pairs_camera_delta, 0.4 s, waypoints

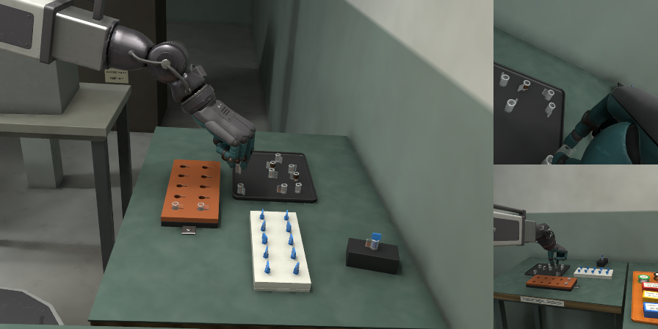R -20 0 913, 2 84 54, 95 15 -28, 0, tips 24 38 122, 22 60 122, 6 29 74, -8 26 66, -19 29 67. Base. Camera 495, 7 -88 -46

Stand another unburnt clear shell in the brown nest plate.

position x=-55 y=+11 z=-28 rotation rx=-1.4 ry=-31.2 rz=-20.2 thumb thumb_x=+0 thumb_y=+4 thumb_z=-1 index index_x=+0 index_y=-4 index_z=-1 middle middle_x=+0 middle_y=+0 middle_z=+0 ring ring_x=-1 ring_y=+0 ring_z=+2 little little_x=+2 little_y=+0 little_z=-2 | base forward=+0 left=+0 turn_left=+0.0
